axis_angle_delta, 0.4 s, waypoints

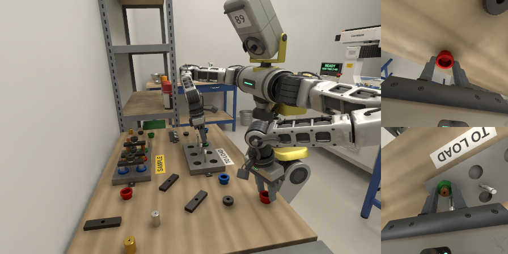R 295 -57 61, -23 6 -97, 26 96 0, 30. L 192 337 32, -23 -6 -97, 25 -97 0, 38. Base. Camera 494 814 440, -14 -93 -33, -99 17 -4

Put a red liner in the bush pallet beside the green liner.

right position: 0.1 0.0 1.6; gripper: 3.0
left position: 0.4 -0.7 1.3; gripper: 2.8
base: 0.0 0.0 0.0
